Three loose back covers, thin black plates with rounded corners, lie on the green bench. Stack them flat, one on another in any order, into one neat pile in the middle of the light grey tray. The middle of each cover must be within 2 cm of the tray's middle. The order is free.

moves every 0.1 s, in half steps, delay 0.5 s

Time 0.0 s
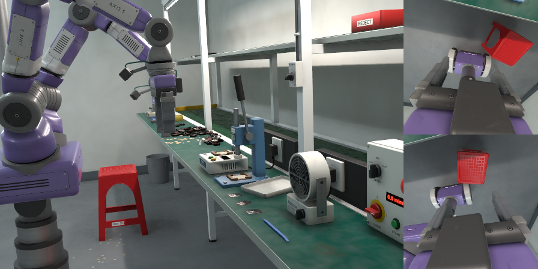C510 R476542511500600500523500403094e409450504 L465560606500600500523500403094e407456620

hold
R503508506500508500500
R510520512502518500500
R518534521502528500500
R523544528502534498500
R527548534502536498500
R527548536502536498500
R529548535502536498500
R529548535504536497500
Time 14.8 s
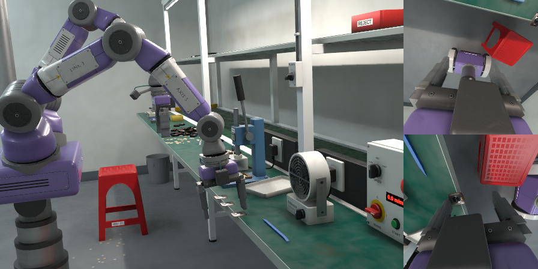C510 R510601520511599502403511479094e454487522 L465560606500600500523500403094e407456620

R506512499
R498512500
R494514499500502500500
R488514500500508502500
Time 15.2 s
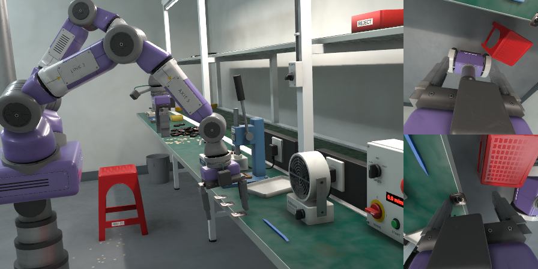C510 R512602520510599502404510475094e455488522 L465560606500600500523500403094e407456620

R482510501501514504500
R482494501499512504500
R486476499
R496476499
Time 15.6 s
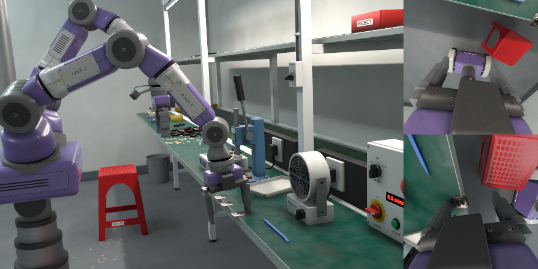C510 R513604520512599503405512473094e456491521 L465560606500600500523500403094e407456620

hold
hold
hold
hold
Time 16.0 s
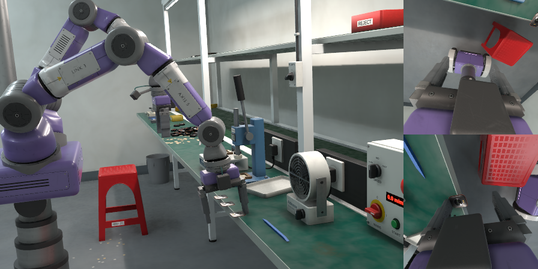C510 R511603520511599502403512480094e455489522 L465560606500600500523500403094e407456620

hold
R502498502497488496460
R504498501492476491460
R504496501490472490460
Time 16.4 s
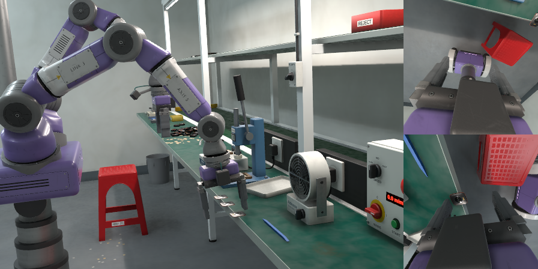C510 R510601520511599502403511480094e454487522 L465560606500600500523500403094e407456620

R504496499490468488460
R506496501489466486469
R506496501489466486500
R504496501487466486500
R504496501487466486500
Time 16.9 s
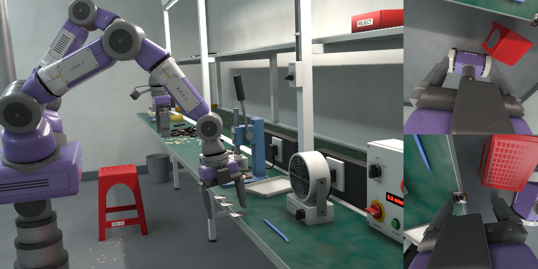C510 R511601520516599499407514465073e453486523 L465560606500600500523500403094e407456620

R506496501490466488500
R506496501490466488500
R506496499487468486500
R504496501487468486500
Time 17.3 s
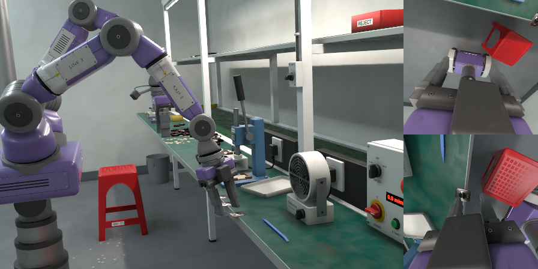C510 R512600520525597497420519444042e452484523 L465560606500600500523500403094e407456620

R504498501489466486500
R506496501489466486500
R506496499490466488500
R506496501488466488500
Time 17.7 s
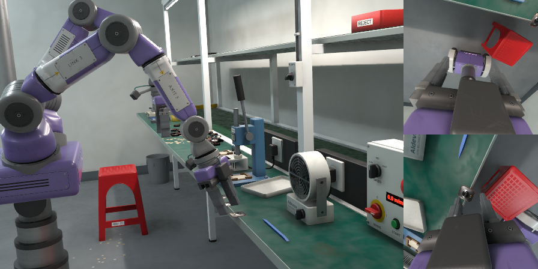C510 R514599520537593496442520421042e451481525 L465560606500600500523500403094e407456620

R504498501487466486500e502502512
R505498503489466486500
R506496499489468486500
R506496499489468486500
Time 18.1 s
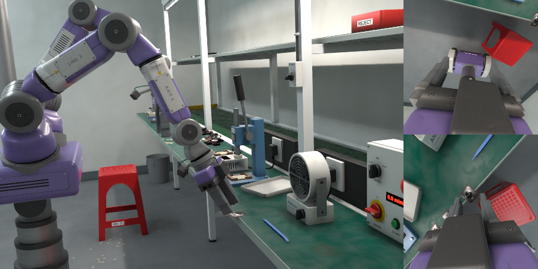C510 R515598521547588499464518409042e451481526 L465560606500600500523500403094e407456620

R504496501490466488500e503508504
R504498499488466488500
R504498501490472490500
R504498501494480491500
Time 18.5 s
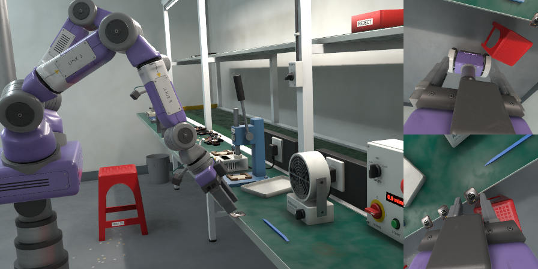C510 R516597521555583504490512401042e451481526 L465560606500600500523500403094e407456620

R502498500497488494500
hold
hold
hold
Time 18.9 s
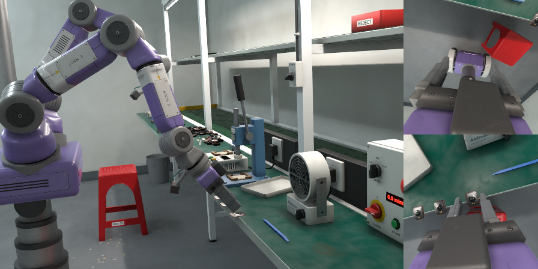C510 R517597521561578512517502401042e452483527 L465560606500600500523500403094e407456620

R504514499500502500500
R506526499
R504526499
R500520500
R500512500
